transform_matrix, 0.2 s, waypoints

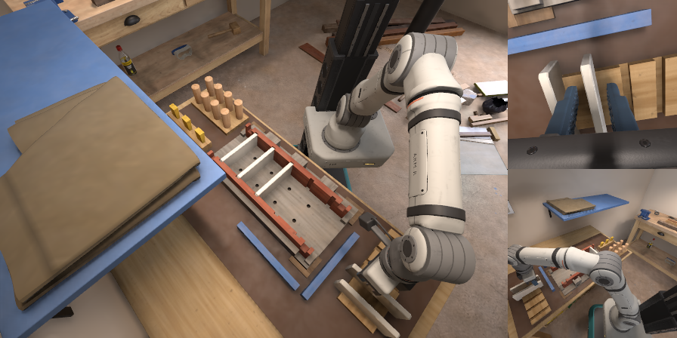R 617 -122 103, 0 -1 -100, -59 81 -1, 30. Base. Camera 671 -382 683, -49 0 -87, 2 100 -1
matrix: -0.807 -0.591 -0.001 0.617 -0.591 0.807 -0.008 -0.122 0.006 -0.006 -1.000 0.103; gripper: 0.030
base: 0.000 0.000 0.000

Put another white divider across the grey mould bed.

matrix: -0.745 -0.667 0.002 0.635 -0.667 0.745 -0.004 -0.110 0.001 -0.004 -1.000 0.083
